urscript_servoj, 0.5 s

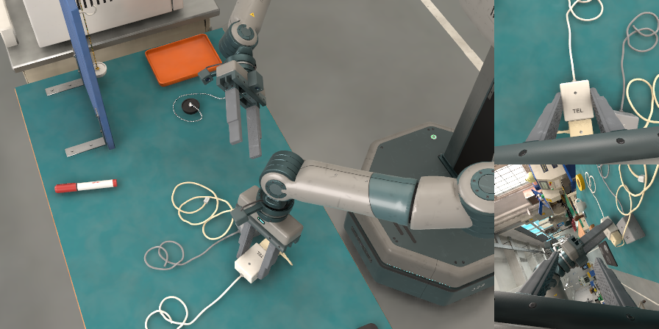R joints 60 30 -71 88 -52 20 57, 726 64 175, 32 94 -13, -53 7 -84, 66. L joints 82 30 -94 73 -109 74 -112, 786 249 35, 25 9 -96, 37 -93 1, 49. Torso joints 685. Camera 1038 789 1254, -23 -52 -82, -92 39 1
servoj([1.0466, 0.5265, -1.2361, 1.5289, -0.9103, 0.3534, 0.9939]) # right
rq_move(124) # right
servoj([1.4318, 0.5291, -1.6327, 1.2696, -1.8972, 1.2920, -1.9586]) # left
rq_move(157) # left
set_torso([0.685])

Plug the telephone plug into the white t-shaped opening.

servoj([1.4151, 0.5193, -1.6396, 1.2513, -1.9082, 1.2775, -1.9612]) # left
rq_move(177) # left
